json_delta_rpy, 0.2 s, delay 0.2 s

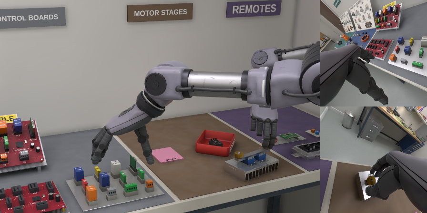R 280 -416 943, 1 -1 -100, -7 100 -1, 36, tips 15 21 124, 23 72 126, 5 72 125, -11 40 65, -27 38 59. L 623 -17 1036, 0 0 -100, -100 0 0, 96, tips 15 12 123, 26 -105 124, 5 -106 125, -16 -106 122, -40 -102 103. Base. Camera 385 926 1483, 16 -94 -32, -99 -17 2

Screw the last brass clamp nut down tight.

{"right": {"position": {"x": 1.4, "y": 0.1, "z": 0.3}, "rotation": {"roll": 0.2, "pitch": 0.6, "yaw": 15.7}, "grip": 0.28, "thumb": {"thumb_x": -0.1, "thumb_y": 4.9, "thumb_z": 0.0}, "index": {"index_x": -0.8, "index_y": -6.0, "index_z": 0.0}, "middle": {"middle_x": 0.0, "middle_y": -4.9, "middle_z": 0.0}}}
